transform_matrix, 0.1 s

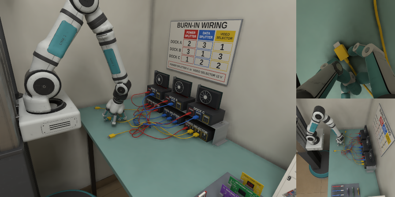R 380 90 812, -11 41 -91, 25 -87 -42, 39, tips 0 28 100, 21 -7 147, 16 22 108, -16 22 108, -21 -8 147. Base. Camera 16 -758 1305, 56 75 -36, 81 -58 6
matrix: 0.963 0.248 -0.109 0.380 0.271 -0.871 0.410 0.090 0.006 -0.424 -0.906 0.812; gripper: 0.039; thumb: 0.000 0.028 0.100; index: 0.021 -0.007 0.147; middle: 0.016 0.022 0.108; ring: -0.016 0.022 0.108; little: -0.021 -0.008 0.147
base: 0.000 0.000 0.000

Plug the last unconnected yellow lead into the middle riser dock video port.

matrix: 0.963 0.248 -0.110 0.380 0.271 -0.871 0.409 0.091 0.006 -0.423 -0.906 0.812; gripper: 0.038; index: 0.018 -0.005 0.147; little: -0.016 -0.001 0.147
